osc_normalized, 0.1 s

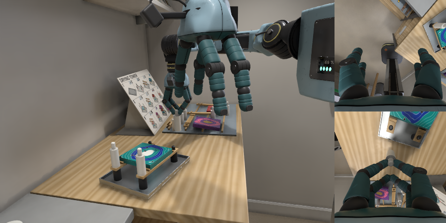R 374 -388 165, -1 0 -100, 82 -58 -1, 6, tips 19 -10 131, 19 12 130, -19 5 128, -19 -6 128. L 498 40 302, 0 0 -100, 0 -100 0, 112, tips 19 66 131, 19 -66 131, -19 -66 131, -19 66 131. Base. Camera 667 341 372, -31 -91 -26, -94 34 -6

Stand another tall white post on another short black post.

[0.038, 0.048, -0.023, 0.000, 0.000, 0.000, 1.00, 0.000, 0.000, 0.000, 0.000, 0.000, 0.000, 0.000, 0.000, 0.000, 0.000, 0.000, 0.000, 0.000, 0.000, 0.000, 0.000, 0.000, 0.000, -1.00, 0.000, 0.000, 0.000, 0.000, 0.000, 0.000, 0.000, 0.000, 0.000, 0.000, 0.000, 0.000, 0.000, 0.000, 0.000]
